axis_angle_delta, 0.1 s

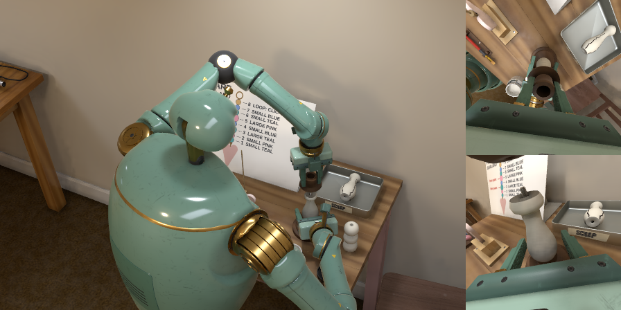R 474 -9 792, 51 81 -29, 84 -54 0, 69. L 466 -16 934, 0 0 -100, 86 -50 0, 35. Base. Camera -534 -963 2290, 45 59 -67, 75 -65 -7

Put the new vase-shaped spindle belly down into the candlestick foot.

right position: 0.0 0.0 0.0; gripper: 2.9
left position: 0.0 0.0 0.0; rotation: 0.45 -0.70 -0.56 0.1; gripper: 0.0
base: 0.0 0.0 0.0
